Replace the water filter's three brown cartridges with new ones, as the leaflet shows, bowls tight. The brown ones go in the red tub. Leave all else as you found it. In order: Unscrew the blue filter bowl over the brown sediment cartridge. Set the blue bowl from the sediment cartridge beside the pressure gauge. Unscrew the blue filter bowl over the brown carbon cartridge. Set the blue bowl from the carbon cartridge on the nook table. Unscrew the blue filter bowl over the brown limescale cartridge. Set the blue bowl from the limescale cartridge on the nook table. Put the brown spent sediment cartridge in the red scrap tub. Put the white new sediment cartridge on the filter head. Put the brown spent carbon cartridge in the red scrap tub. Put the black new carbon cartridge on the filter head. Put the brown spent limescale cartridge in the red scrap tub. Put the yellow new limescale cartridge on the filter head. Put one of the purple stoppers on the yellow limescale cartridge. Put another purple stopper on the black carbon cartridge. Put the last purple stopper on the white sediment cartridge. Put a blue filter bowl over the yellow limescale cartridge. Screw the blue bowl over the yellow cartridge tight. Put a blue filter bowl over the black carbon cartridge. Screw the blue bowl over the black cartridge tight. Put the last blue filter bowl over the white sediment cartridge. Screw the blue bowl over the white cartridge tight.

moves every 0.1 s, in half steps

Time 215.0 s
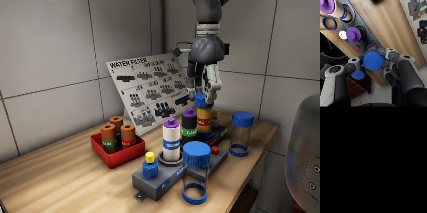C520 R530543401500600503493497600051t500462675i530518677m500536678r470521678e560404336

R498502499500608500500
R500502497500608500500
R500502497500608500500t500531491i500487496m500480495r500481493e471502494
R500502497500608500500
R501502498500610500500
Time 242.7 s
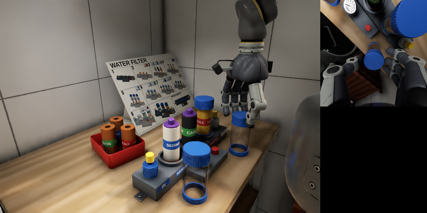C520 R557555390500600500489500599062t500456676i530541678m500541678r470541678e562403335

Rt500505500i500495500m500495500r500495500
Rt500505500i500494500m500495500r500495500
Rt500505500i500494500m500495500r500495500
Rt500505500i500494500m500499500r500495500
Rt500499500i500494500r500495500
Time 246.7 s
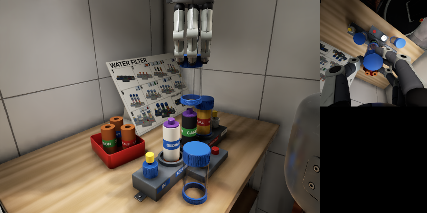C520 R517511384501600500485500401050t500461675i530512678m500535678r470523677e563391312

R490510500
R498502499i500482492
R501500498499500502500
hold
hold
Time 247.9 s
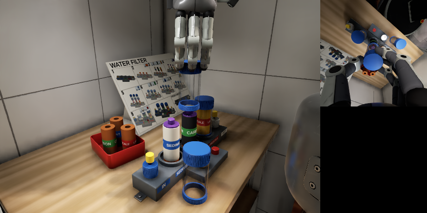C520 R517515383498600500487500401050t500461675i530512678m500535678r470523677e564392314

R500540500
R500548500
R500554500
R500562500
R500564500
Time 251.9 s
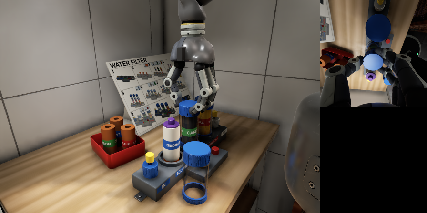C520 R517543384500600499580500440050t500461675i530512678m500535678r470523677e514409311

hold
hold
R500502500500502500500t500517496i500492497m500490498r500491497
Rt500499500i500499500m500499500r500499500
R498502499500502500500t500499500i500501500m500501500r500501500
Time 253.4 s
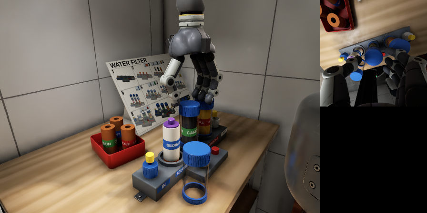C520 R517538384500600500582499557065t500455676i530543678m500543678r470542678e529401313

R500500500500394500500
R500500500497394500500
R500500500498396499500
R500500500500394500500
R501500498500394500500
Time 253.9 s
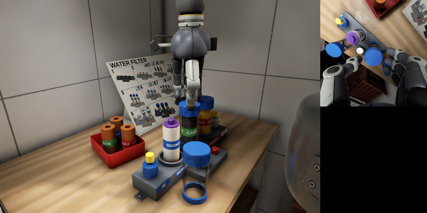C520 R516538384500600500493500600064t500455676i530543678m500543678r470542678e538399318

R502500501500394500500
R500500500497396500500
R500500500498394499500
R500500500500394500500
R500500500499394502500e519500508
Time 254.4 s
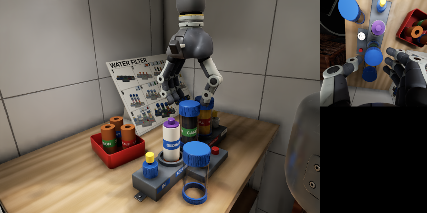C520 R516538384500600500411500545064t500455676i530543678m500543678r470542678e545398321

R502498501500394500500
R500498500500394500500
R501500498500394500500
R500502500500394500500
R500500500498394499500
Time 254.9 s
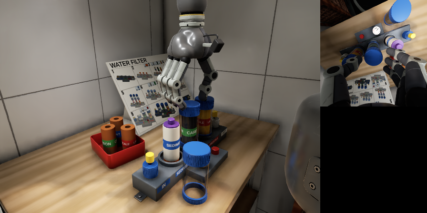C520 R517538384500600500416500446064t500455676i530543678m500543678r470542678e552398324

R500502500498394499500
R500508500500400500500
R500516500500422500500
R500520500500446500500t500504500i500496500m500496500r500496500
R500518500500470500500t500505500i500495500m500495500r500495500
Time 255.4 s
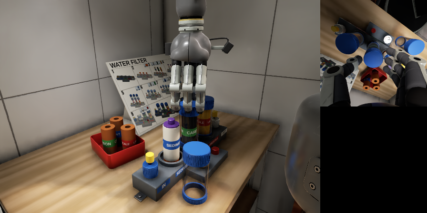C520 R517541384501600500482500402062t500456676i530542678m500542678r470541678e556400329

R500512500500488500500
Rt500505500i500495500m500495500r500495500
Rt500499500i500495500m500495500r500495500
Rt500499500m500501500r500495500
Ri500495500m500501500r500495500
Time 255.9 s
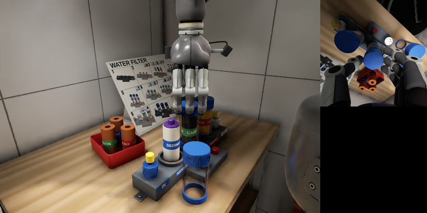C520 R517543384501600500488500401056t500458676i530535678m500538678r470534678e556401330

Ri500495500r500495500
Rr500495500
Ri500496500r500496500
Ri500496500r500496500
Ri500496500r500496500
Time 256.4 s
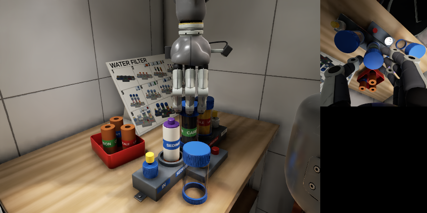C520 R517543384501600500487500401057t500458676i530528678m500539678r470527678e556401330

Ri500496500r500496500
R500500500500504500500i500496500r500496500
R500500500500526500500i500496500r500496500
R500500500500554500500i500496500r500496500
R500500500502582501500i500496500r500501500
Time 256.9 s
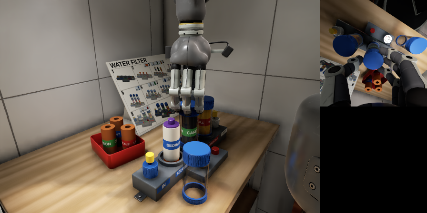C520 R517543384501600500467500406057t500458676i530523678m500539678r470522678e555401329

R500500500502600501500t500512498i500496499m500494499r500495498
R500500500500606500500t500524494i500491497m500487498r500488496
R500500500500606500500t500533489i500486494m500482496r500483494e467498486
R500500500500606500500
R500500500500608500500t500532490i500485495m500481496r500482494
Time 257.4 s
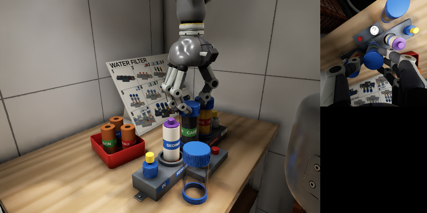C520 R517543384500600500403500477051t500462675i530519677m500537678r470522678e547400326

R500500500500608500500i500485495
R500500500500606500500
R500500500500606500500
R500500500500608500500
R500500500500606500500
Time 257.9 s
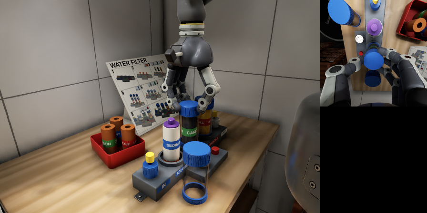C520 R517543384500600500432500573051t500462675i530519677m500537678r470521678e540400322

R500500500500606500500e464506481
R500500500500608500500
R500500500500606500500
R500500500500606500500
R500500500500608500500
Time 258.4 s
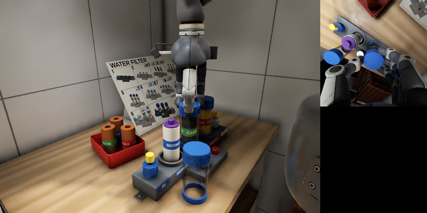C520 R516543384500600500528500596051t500462675i530519677m500537678r470521678e531402318

R501500498500608500500
R501500498500606500500
R501500498500606500500
R501500498500606500500
R501500498500608500500
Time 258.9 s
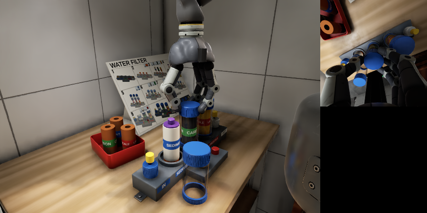C520 R517543384500600500597500525051t500463675i530519677m500537678r470521678e521406313

R501500498500608500500
R501500498500606500500e449528476
R501500498500600500500t500524493i500489496m500485497r500486496
R500500497500562500500t500508498i500496499m500495499r500495499
R500500497500524500500t500499500i500501500m500501500r500501500
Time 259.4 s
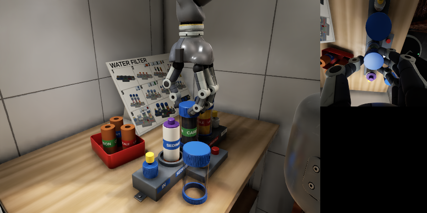C520 R517543384500600500580500440052t500462675i530520677m500537678r470522678e509412308

Rt500498500i500502500m500502500r500502500
R498498499500498500500t500498500i500504500m500503500r500503500
R498484499500488500500t500497500i500505500m500504500r500504500
R501472498500470500500t500491500i500518500m500509500r500518500
R501474498500438500500t500491500i500522500m500506500r500519500
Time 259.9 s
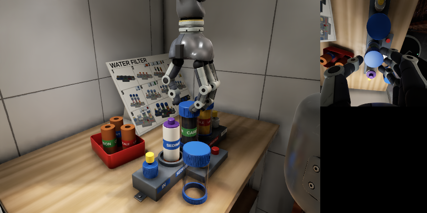C520 R517540384500600500584500446062t500457675i530527678m500542678r470528678e511410306

R500484500500408500500t500496500i500518500m500501500r500514500
R500494503500396500500t500501500i500507500m500497500
R500498500500394500500t500504500
R500500500500394500500i500499500
R500500500500394500500
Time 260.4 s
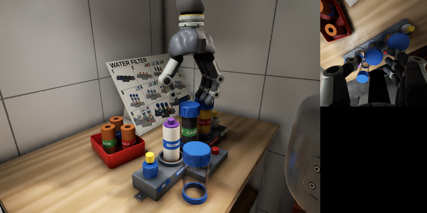C520 R517538384500600500592500539065t500455676i530543678m500543678r470542678e524403311

R500498500498394499500m500499500
R500498500498394499500
R500500500500394500500
R500500500499394502500
R501500498499394502500
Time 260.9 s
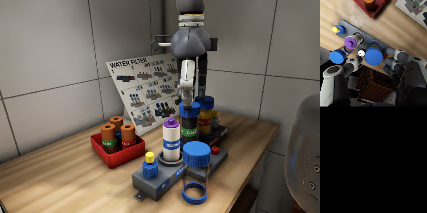C520 R516538384500600500514500599064t500456676i530543678m500542678r470542678e534400316

R502500501500394500500
R500500500500394500500e520496511
R500500500500394500500
R500500500500394500500
R502500501498396499500
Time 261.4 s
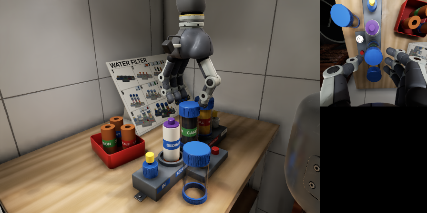C520 R517538384500600501422500562063t500456676i530543678m500542678r470542678e541398319

R500500500498394499500
R498500499500394500500
R501498498500394500500
R503498500500394500500
R500500500500394500500
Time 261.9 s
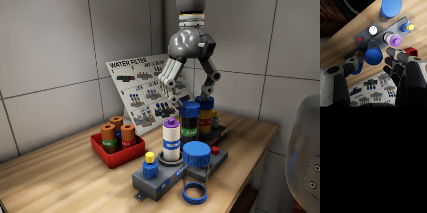C520 R517538384500600500406500465063t500456676i530543678m500542678r470542678e549398323

R500502500500394500500
R500504500498394499500e515504513
R500506500498398499500
R499516502500420500500
R500526500500446500500t500504500i500496500m500496500r500495500
